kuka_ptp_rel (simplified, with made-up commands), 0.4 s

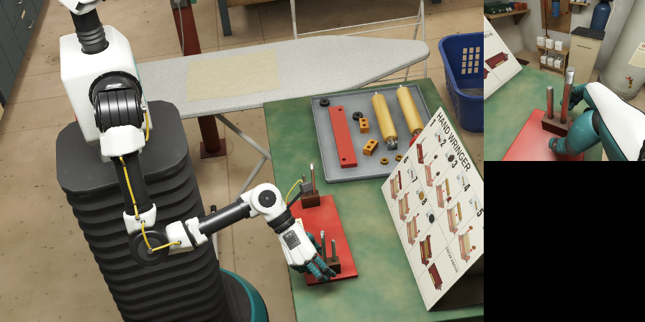R joints -9 25 109 -20 -80 115, 397 -457 54, 52 -7 -85, -9 -100 2, 59, tips 15 10 125, 24 83 126, 6 83 125, -10 40 63, -22 40 58. Torso joints 445. Base. Camera 127 -1393 1291, 9 74 -66, 96 -24 -14

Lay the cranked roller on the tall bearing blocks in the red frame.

PTP_REL {A1 -3.99, A2 5.46, A3 9.81, A4 4.10, A5 -7.16, A6 1.71}
GRIP(59.2)
SET_ring({ring_x 0.0, ring_y -0.1, ring_z 2.5})
SET_little({little_x -0.3, little_y -0.9, little_z 0.9})
